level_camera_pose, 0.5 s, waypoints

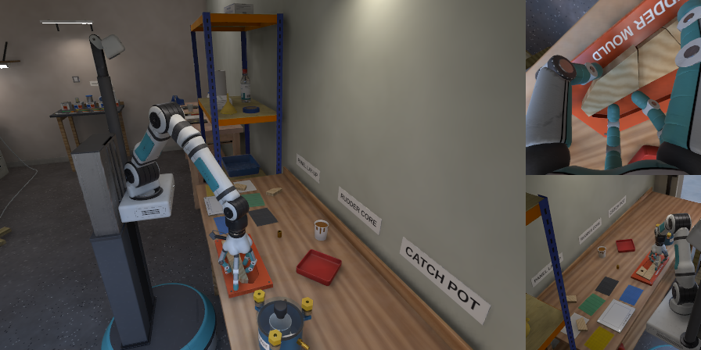R -100 739 840, -1 100 0, 96 1 29, 52, tips 0 -35 147, 98 -31 140, 20 27 147, -19 27 147, -97 -32 140. Base. Camera 780, -1 40 92, 100 1 0
R475685460499600500596501529052t500500500i500500500m500500500r500500500l500500500 B500500500

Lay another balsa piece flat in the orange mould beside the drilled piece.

R472677507526596492586481547078t500487500i515495489m507511500r491511500l485495489
